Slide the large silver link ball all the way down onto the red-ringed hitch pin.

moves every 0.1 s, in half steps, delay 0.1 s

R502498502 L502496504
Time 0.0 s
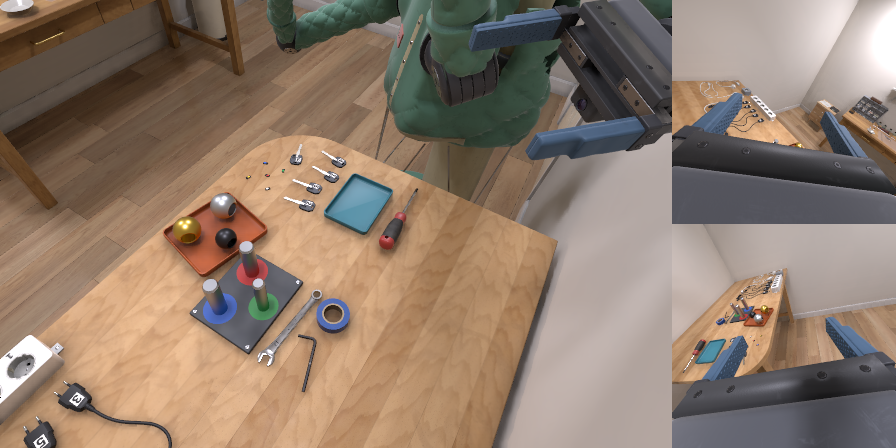C552 R445605505463524410408503539110e464693626 L534542315402509481479485597110e536495431

L494504502502498500500
L484518501508496501500
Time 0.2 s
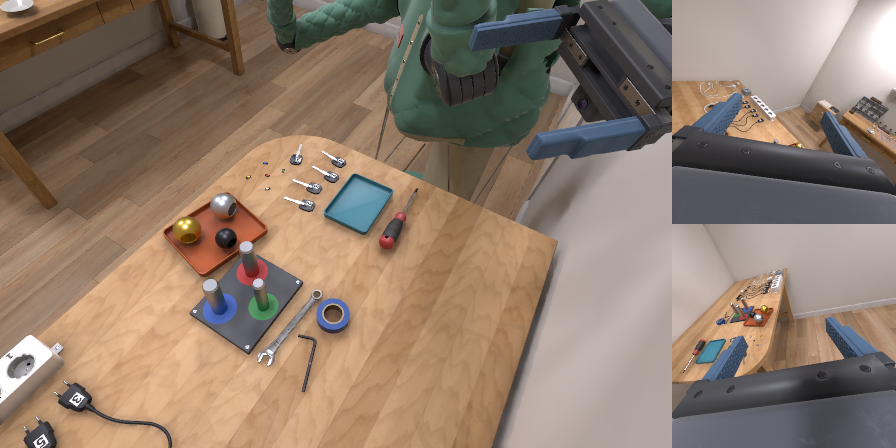C552 R445605504463524410408504539110e464693626 L534542315402509481479485597110e536495431

L468536502516494503500
L454552503524490504500
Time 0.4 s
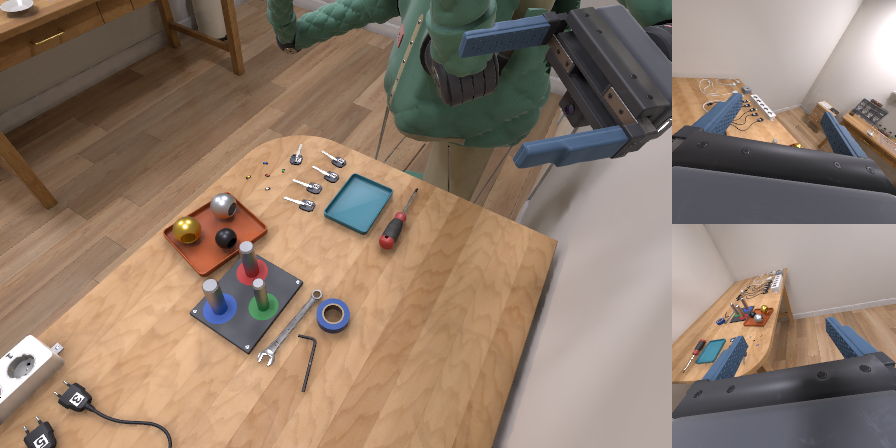C552 R445605504463524410408504539110e464693626 L532545315403510479478481596110e534495432

L442564504532486504500
L436572506542482505500e441522520
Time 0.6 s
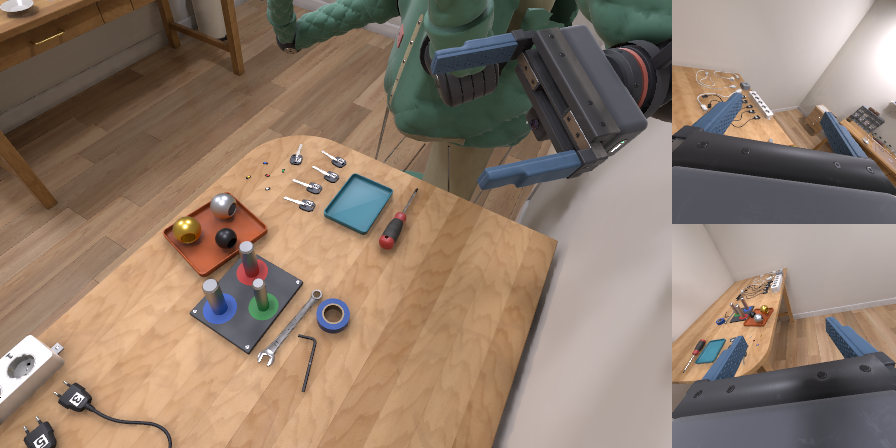C552 R445605504463524410408504539110e464693626 L526551315403510476474472592110e531496432

L433576512549480507500e444520528
L433574518551480509500e446520532
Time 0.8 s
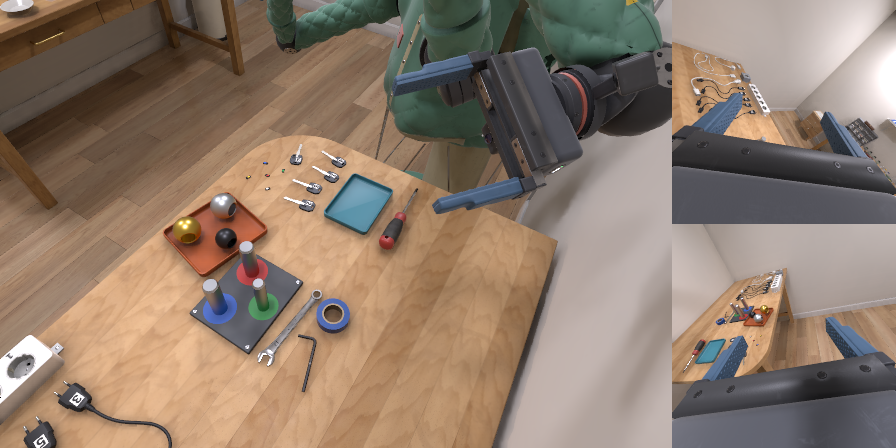C552 R445605504463524410408504539110e464693626 L519560316405513472469456584110e525499434

L433574522553480511500e446522534
L434574526555480510497e448522535
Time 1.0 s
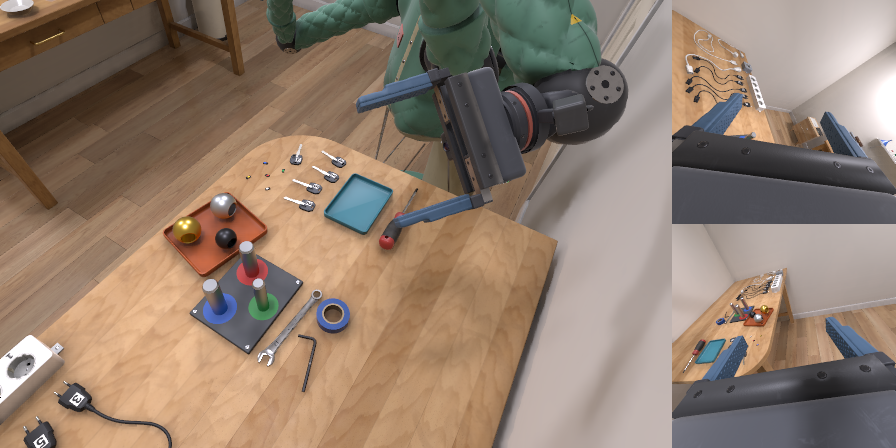C552 R445605504463524410408504539110e464693626 L512568318407516468465440572110e521500437

L432572533555482510500e455520541
L432570536557482510492e461518543
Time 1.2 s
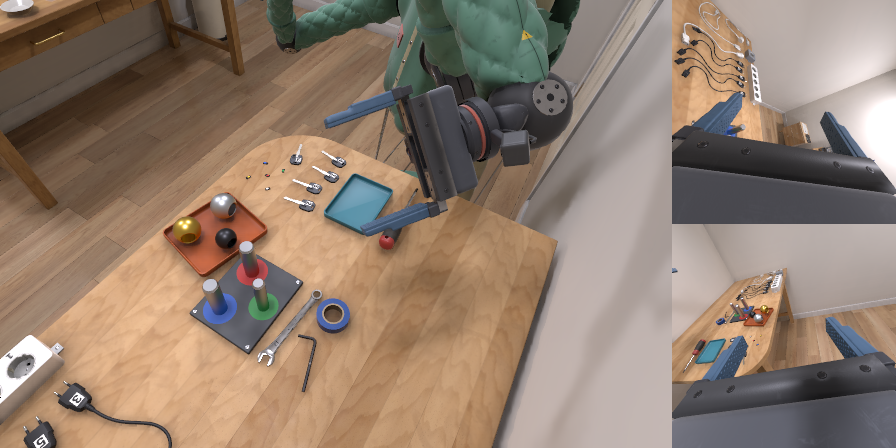C552 R445605505463524410408504539110e464693626 L503578322409520464463423552107e515503442

L433570542559482510500e465516544
L437566548561482510494e471512544
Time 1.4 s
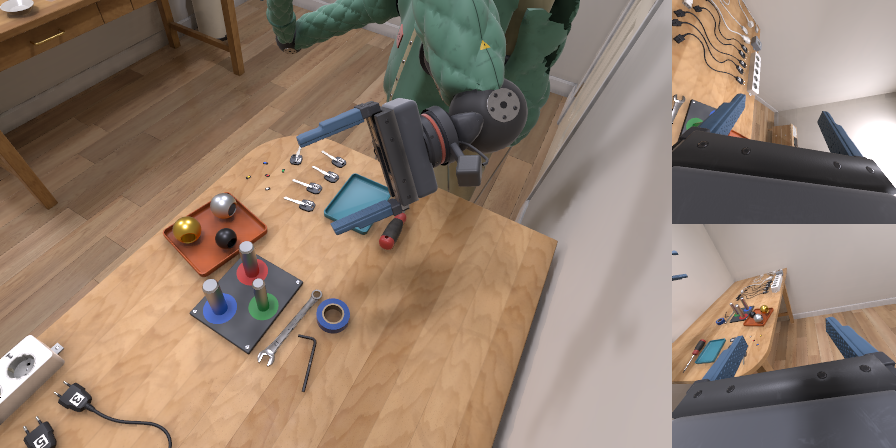C552 R445605505463524410408504539110e464693626 L497584325410524463463414536102e513503445

L437566554563482510500e477512546
L438566558563484510495e483510543
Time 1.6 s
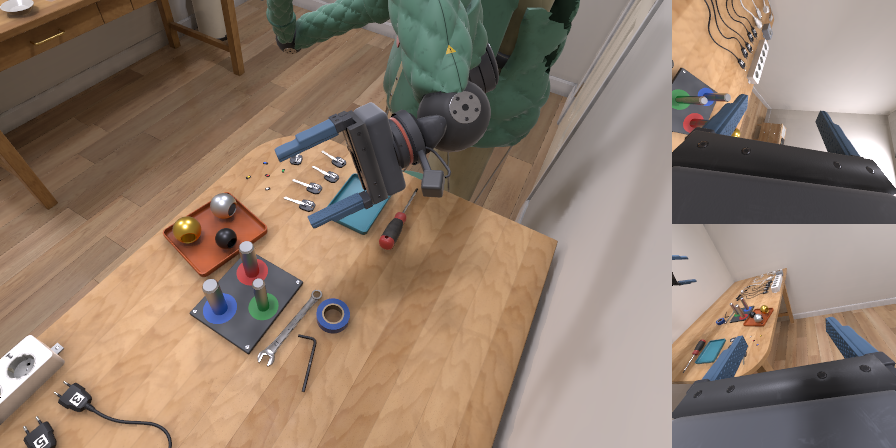C552 R445605505463524410408504539110e464693626 L490591330412529463464408514096e511504449

L438564562565484508500e489506543
L440562566569484506495e493502539
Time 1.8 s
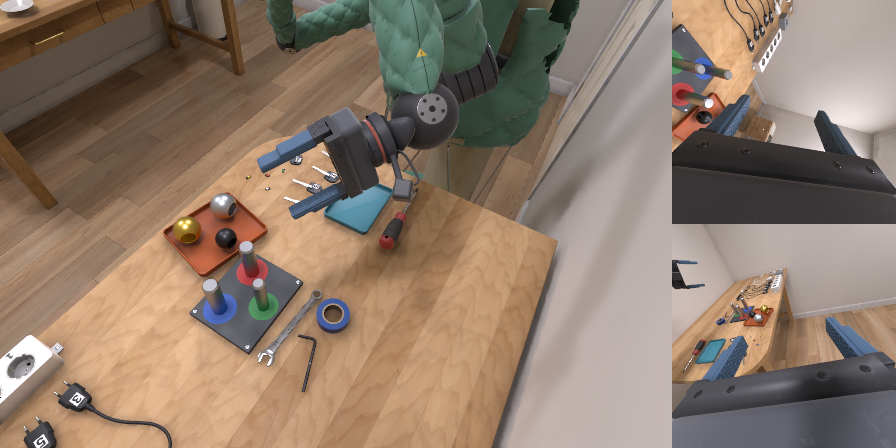C552 R445605505463524410408504539110e464693626 L483598337413534465467406490091e510505453

L443558572568486502500e498500536
L447558574568486500494e502500528
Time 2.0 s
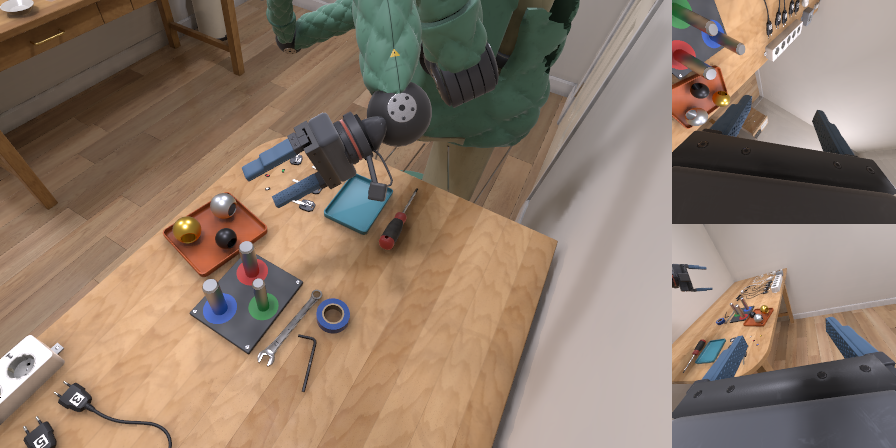C552 R445605505463524410408504539110e464693626 L475606346415543471470414459086e511504459

L447558576570486495500e504500524
L449558577569488489496e501500516
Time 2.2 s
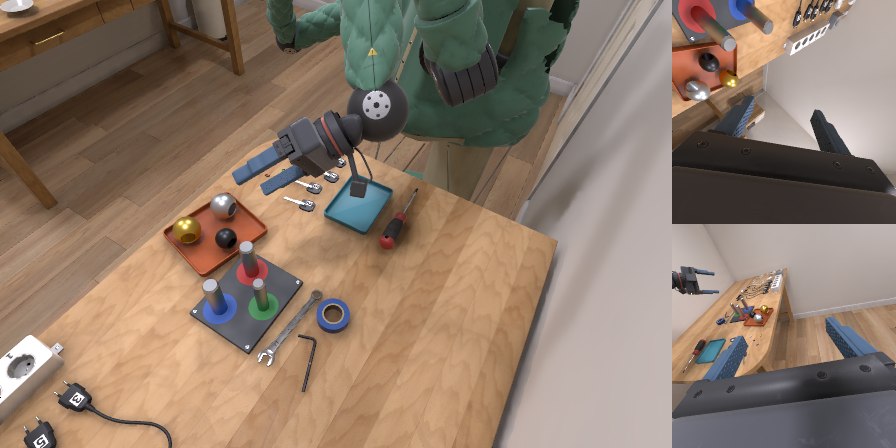C552 R445605505463524410408504539110e464693626 L471611352416549476472423443080e512504461

L455558577567488484500e495502510
L459558577567488478500
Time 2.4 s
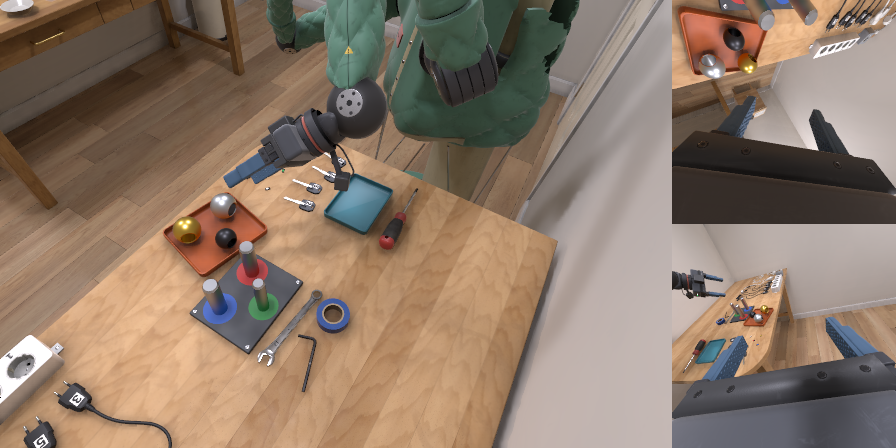C552 R445605505463524410408504539110e464693626 L465618360420558485471441425076e513503463

L461562577564490472500
L465566572556492466500
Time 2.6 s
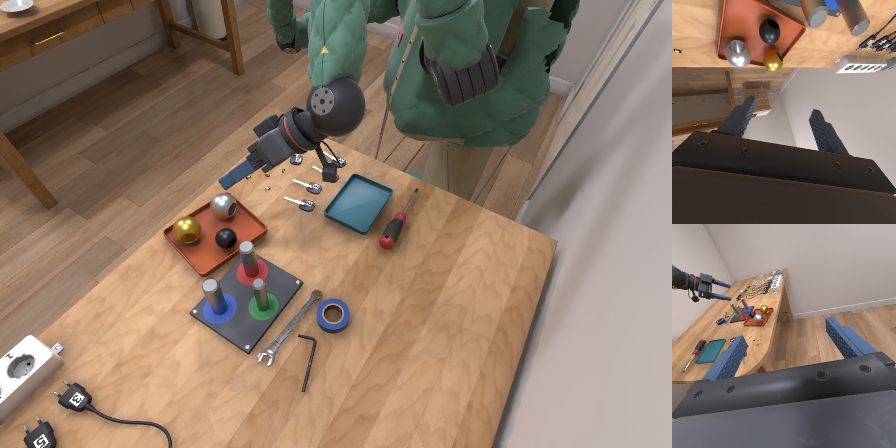C552 R445605505463524410408504539110e464693626 L461624369426567497471464412076e512503464

L468566562544494465500
L471562548530496472500e442540502
